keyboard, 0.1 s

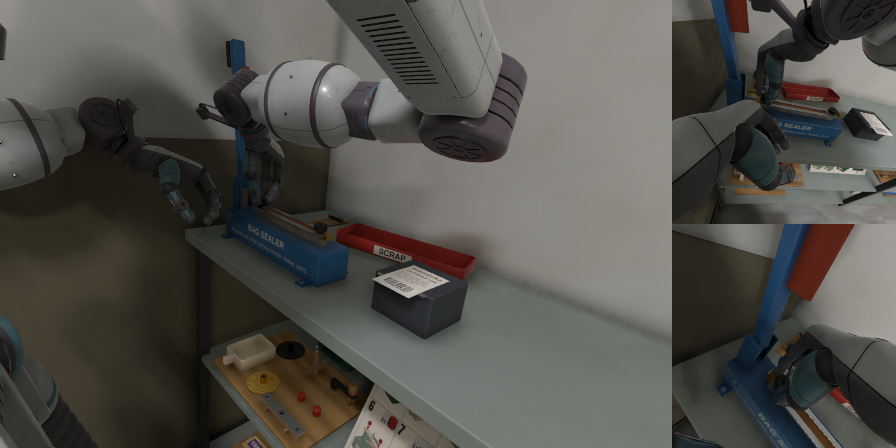R -158 216 887, 0 100 0, 41 0 91, 19, tips 21 36 154, 34 76 155, 9 76 156. L -255 227 737, 53 70 -47, -58 -11 -81, 30, tips 21 -33 153, 30 -83 155, 6 -83 155. Base. Camera 334, 3 29 96, 99 -10 0

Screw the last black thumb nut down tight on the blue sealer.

R> x17 thumb 2 16 -7 index -1 -7 -3 middle -1 -8 -4
